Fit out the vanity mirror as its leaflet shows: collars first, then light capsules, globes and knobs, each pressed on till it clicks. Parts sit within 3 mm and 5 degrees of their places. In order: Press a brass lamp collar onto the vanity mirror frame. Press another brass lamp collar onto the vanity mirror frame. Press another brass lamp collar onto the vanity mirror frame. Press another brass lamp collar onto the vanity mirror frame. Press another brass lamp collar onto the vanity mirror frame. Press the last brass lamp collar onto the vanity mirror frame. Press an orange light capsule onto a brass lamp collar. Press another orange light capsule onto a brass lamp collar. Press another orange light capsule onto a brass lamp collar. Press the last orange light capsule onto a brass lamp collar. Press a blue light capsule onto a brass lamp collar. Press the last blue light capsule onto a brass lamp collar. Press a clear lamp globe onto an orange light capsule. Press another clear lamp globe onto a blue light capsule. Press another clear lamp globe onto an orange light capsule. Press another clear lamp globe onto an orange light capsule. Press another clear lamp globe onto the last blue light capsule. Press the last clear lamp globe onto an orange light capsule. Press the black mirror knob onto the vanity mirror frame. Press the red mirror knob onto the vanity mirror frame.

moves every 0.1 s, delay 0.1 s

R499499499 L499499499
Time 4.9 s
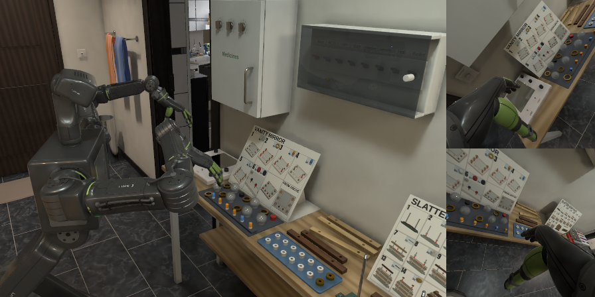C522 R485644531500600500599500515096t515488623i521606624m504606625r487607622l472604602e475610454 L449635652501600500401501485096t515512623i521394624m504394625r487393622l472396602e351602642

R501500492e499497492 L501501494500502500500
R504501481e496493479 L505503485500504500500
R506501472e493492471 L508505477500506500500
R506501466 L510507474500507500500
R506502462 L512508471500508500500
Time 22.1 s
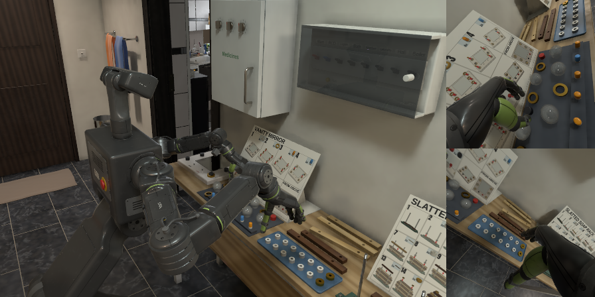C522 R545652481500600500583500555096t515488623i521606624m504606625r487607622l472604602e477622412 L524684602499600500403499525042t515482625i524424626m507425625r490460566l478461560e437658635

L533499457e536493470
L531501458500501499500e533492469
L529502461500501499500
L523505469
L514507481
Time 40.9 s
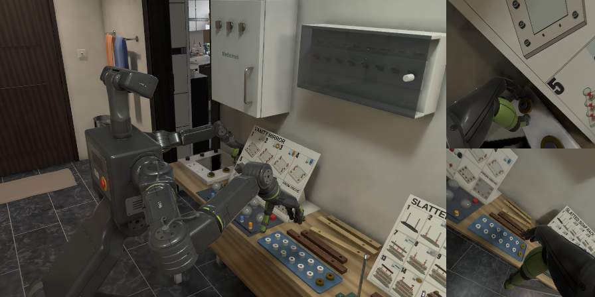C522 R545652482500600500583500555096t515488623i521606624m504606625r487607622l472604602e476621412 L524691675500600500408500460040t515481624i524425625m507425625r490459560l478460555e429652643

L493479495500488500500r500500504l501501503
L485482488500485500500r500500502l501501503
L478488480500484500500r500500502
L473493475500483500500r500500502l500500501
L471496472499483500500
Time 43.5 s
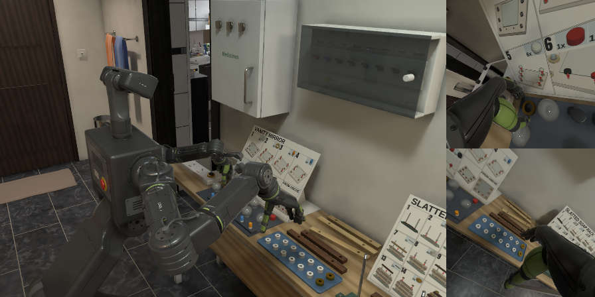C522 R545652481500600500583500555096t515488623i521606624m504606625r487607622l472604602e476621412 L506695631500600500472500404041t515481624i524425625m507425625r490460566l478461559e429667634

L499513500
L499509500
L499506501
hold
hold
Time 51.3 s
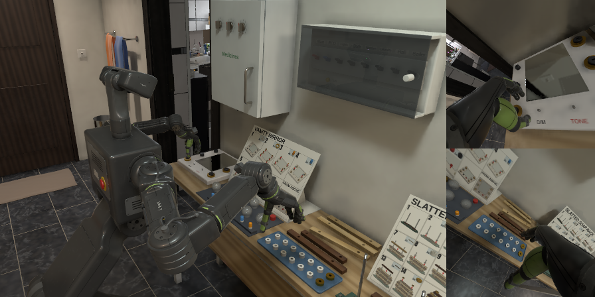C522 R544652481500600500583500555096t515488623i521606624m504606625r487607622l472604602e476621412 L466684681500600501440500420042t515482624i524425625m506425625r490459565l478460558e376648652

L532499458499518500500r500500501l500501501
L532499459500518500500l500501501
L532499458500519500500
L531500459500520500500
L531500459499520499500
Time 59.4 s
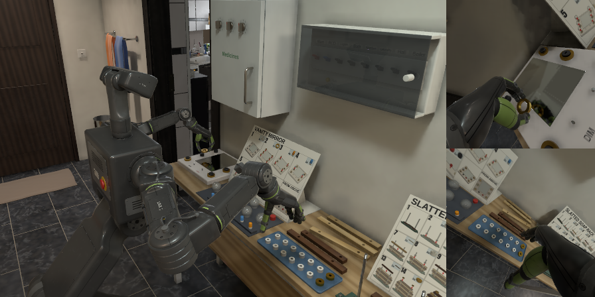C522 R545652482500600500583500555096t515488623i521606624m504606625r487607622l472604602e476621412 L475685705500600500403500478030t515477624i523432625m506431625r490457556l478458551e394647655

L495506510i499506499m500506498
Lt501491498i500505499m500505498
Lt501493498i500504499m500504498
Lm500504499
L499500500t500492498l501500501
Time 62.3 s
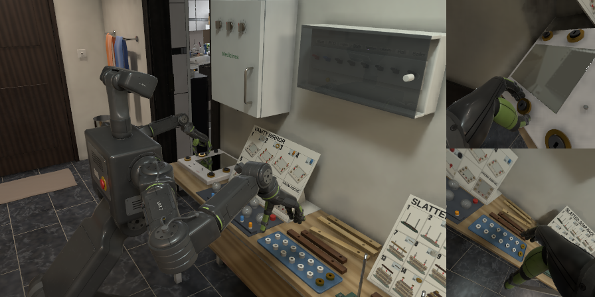C522 R545652482500600500583500555096t515488623i521606624m504606625r487607622l472604602e476621412 L473694708500600500403500477039t515482624i524428625m507427625r490457556l478458551e395649654

L500495500r500502506l501502504
L500487500r500501504l501502506
L502481494r500500503
L505477483500502500500r500500502l500501504
L509481470500504500500r500500502l500500502
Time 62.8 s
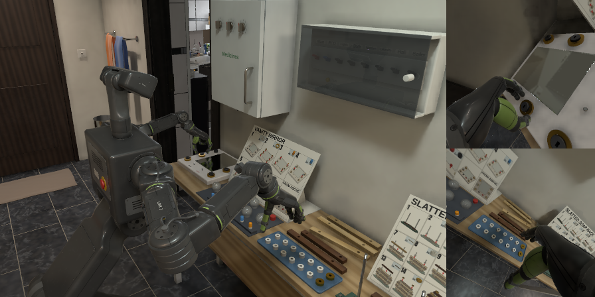C522 R545652482500600500583500555096t515488623i521606624m504606625r487607622l472604602e476621412 L473688707500600500403500478042t515482624i524425625m507425625r490460562l479461558e393648654

L513488459500505500500r500500502e488499500
L516495451499505500500r500500502
L516498449499505500500r500500502
L517500449499505500500
L517499450500505500500
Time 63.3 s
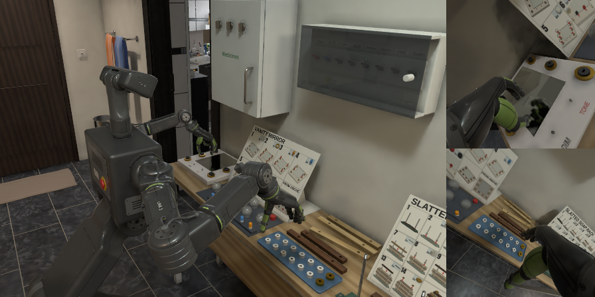C522 R545652482500600500583500555096t515488623i521606624m504606625r487607622l472604602e476621412 L481684683500600500401500487042t515482624i524425625m507425625r490460565l479461559e389649654

L517499450500505500500
L516499449499505500500
L516499450499505500500
L517499450499505500500
L517499450500505500500
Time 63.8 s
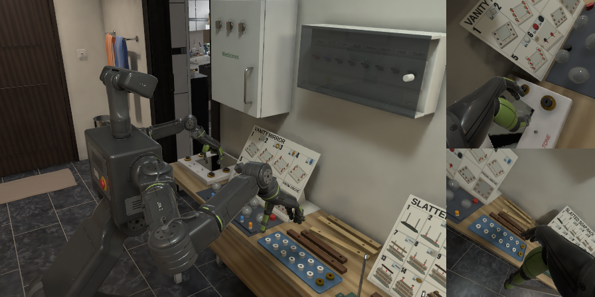C522 R545652482500600500583500555096t515488623i521606624m504606625r487607622l472604602e476621412 L491683656500600500400500496042t515482624i524425625m507425625r490460565l479461559e395654652

L516499450500506500500
L516499450499506500500e523507495
L516499451499505500500e525506494
L517499451500505500500
L516499450500505500500
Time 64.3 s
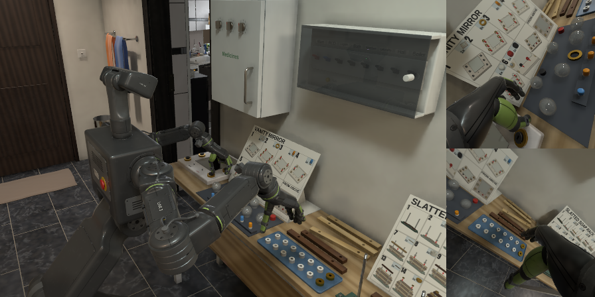C522 R545652481500600500583500555096t515488623i521606624m504606625r487607622l472604602e476621412 L500683628500600500400500506042t515482624i524425625m507425625r490460565l479461559e408658649

L516499450500505499500
L516499450500505499500
L516500450500505500500
L516500451499505500500
L515500453499505500500
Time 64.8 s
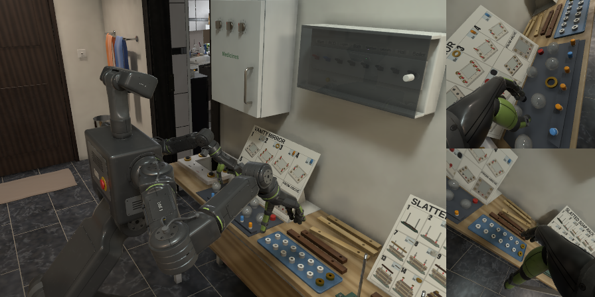C522 R545652481500600500583500555096t515488623i521606624m504606625r487607622l472604602e476621412 L510684601500600500401500515042t515482624i524425625m507425625r490460565l479461559e426662639

L514502457500504500500
L511505467500503499500
L506508479
L502507490
L500503496
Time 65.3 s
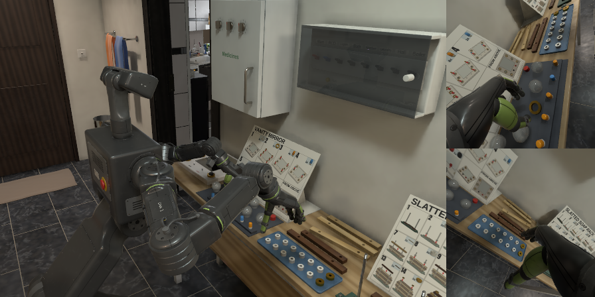C522 R545652481500600500583500555096t515488623i521606624m504606625r487607622l472604602e477621412 L516686583500600500402500520042t515482624i524425625m507425625r490460565l479461559e435665631

L499500500500500500500
hold
hold
L500508501
L500518501
L499521501
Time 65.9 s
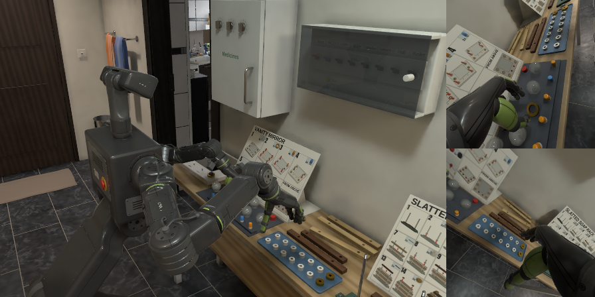C522 R545652481500600500583500555096t515488623i521606624m504606625r487607622l472604602e477621412 L516690582500600500402500520042t515482624i524425625m507425625r490460565l479461559e434666631

L499518500
L499515500
L499512500
L499509501
L499506501
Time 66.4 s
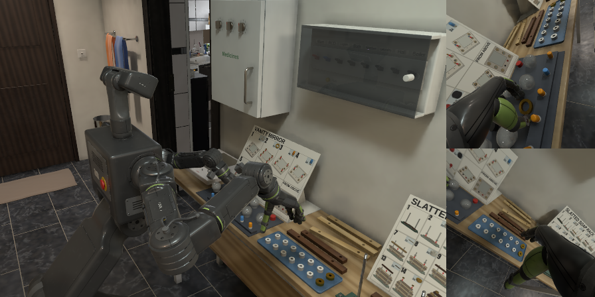C522 R545652481500600500583500555096t515488623i521606624m504606625r487607622l472604602e476621412 L516698582500600500402500520041t515481624i524425625m507425625r490460565l479461559e432670630

L499503500
hold
Lt501502501
Lt501497501i500505500m500505500
Lt501496500
Lt501495500i500505500m500505500
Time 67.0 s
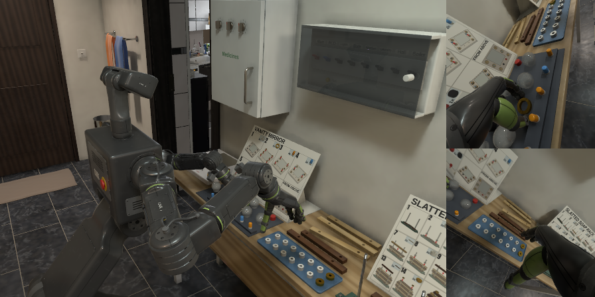C522 R545652481500600500583500555096t515488623i521606624m504606625r487607622l472604602e476621412 L517700582500600500402500520037t514480625i524427625m507428625r490460565l479461559e431670629

Lt500495500i500505500m500505500
Lt500501500i500502500m500505500
Lt500497499m500501499
Lt501491498i499502499m500502498r500500498l500500499
Lt501486497i499504499m500503498r500500497l500500497
Li499505499m499505499l501500497
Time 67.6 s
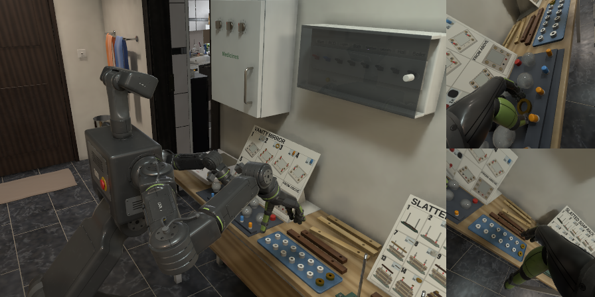C522 R545652481500600500583500555096t515488623i521606624m504606625r487607622l472604602e476621412 L516700582500600500402500520031t515477624i524430625m507431625r490460564l479461559e431670629

L499498501i499506499r500500497
L499493501t501490498r500500497l501499498
L499485500m500506498l500500498
L500475500t500490498r500500497l500500498
L499467503500499500500l500500498e510484506
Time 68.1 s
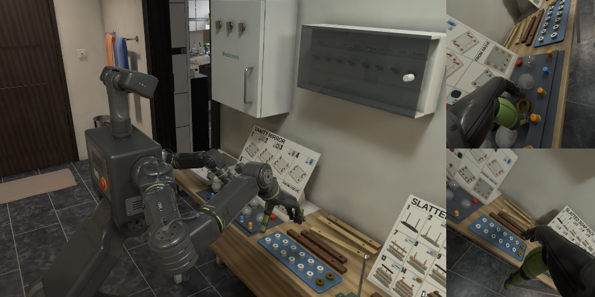C522 R545652481500600500583500555096t515488623i521606624m504606625r487607622l472604602e476621412 L516696582500600500402500520030t515476624i524431625m506431625r491460560l479460555e433668630

L497469514500495500500
L494477527500490500500r499499498l500499498
L492487541500487500500
L490494551500487500500
L489498555500487500500r500499499l500499499
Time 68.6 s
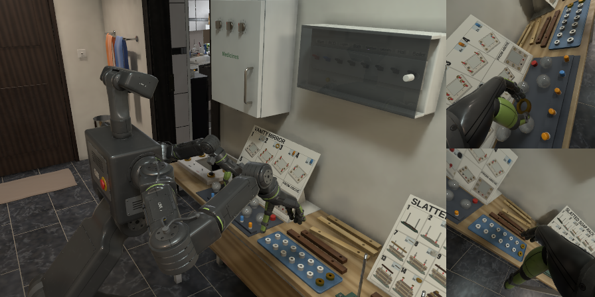C522 R545652481500600500583500555096t515488623i521606624m504606625r487607622l472604602e476621412 L514684596500600500400500505030t515476624i524431625m506431625r490459557l479459552e428663638

L489499555500486500500
L489499555500485500500
L489500555500485500500r500498499
L489500555500485500500
L489499555500484500500
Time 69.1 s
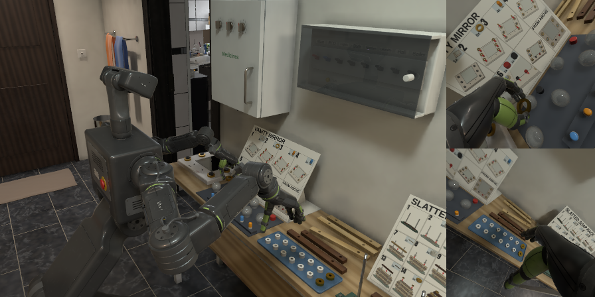C522 R545652481500600500583500555096t515488623i521606624m504606625r487607622l472604602e476621412 L508684626500600500402500478030t515476624i524431625m506431625r490458556l478458551e414661645

L489499555500484500500e483491510
L489499555501484500500
L489499556501484500500
L490499556500484500500
L490499556500484500500
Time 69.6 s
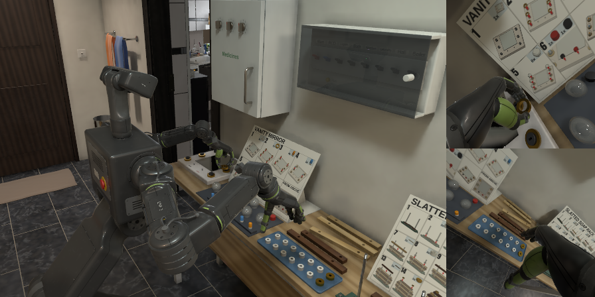C522 R545652481500600500583500555096t515488623i521606624m504606625r487607622l472604602e476621412 L502684656500600500413500450030t515476624i524431625m506431625r490457556l478458551e407657649

L490499554501485500500t499490498
L490499555501485500500
L490499556501485500500
L490499555501485500500
L490499555501485500500
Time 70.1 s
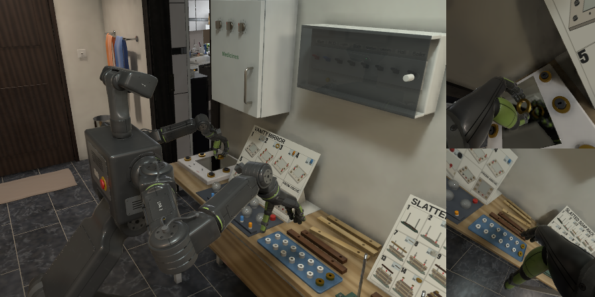C522 R545652482500600500583500555096t515488623i521606624m504606625r487607622l472604602e476621412 L497684686500600500431500428030t514476624i524431625m506431625r490457556l478458551e408653651

L491499555500486500500
L491500554501487500500
L491502551501487500500
L492503546501488499500
L495505533501493499500
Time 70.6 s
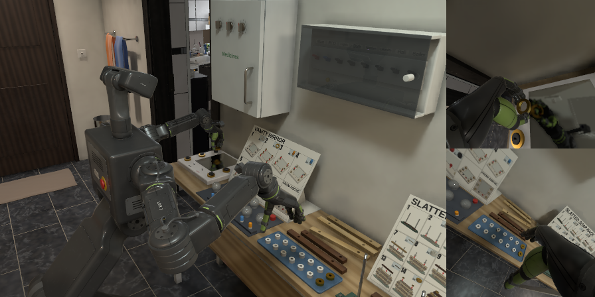C522 R545652482500600500583500555096t515488623i521606624m504606625r487607622l472604602e476621412 L492685715500600499452499413030t514476624i524431625m506431625r490457556l478458551e419646651

L497507519
L499505507
L499501502
L500499500501500500500
hold
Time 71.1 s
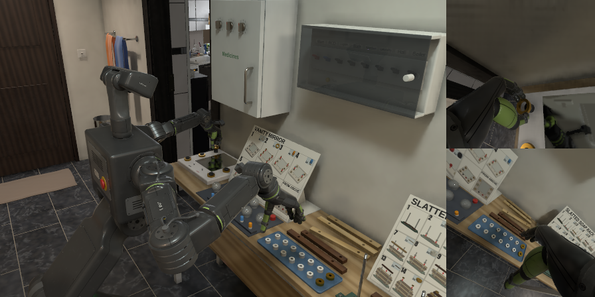C522 R545652482500600500583500555096t515488623i521606624m504606625r487607622l472604602e476621412 L491687722500600500455500411030t514476624i524431625m506431625r490457556l478458551e422644650

hold
L500499498
L501499497
L501502498
L500505499
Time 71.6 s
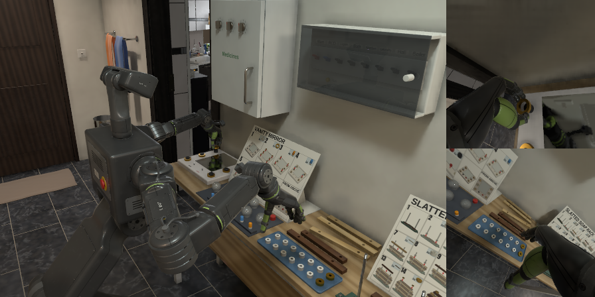C522 R545652482500600500583500555096t515488623i521606624m504606625r487607622l472604602e476621412 L491687721500600500455500411030t514476624i524431625m506431625r490457556l478458551e423644650

L499505500
L499503500
L499502500
L499502500
L499504500
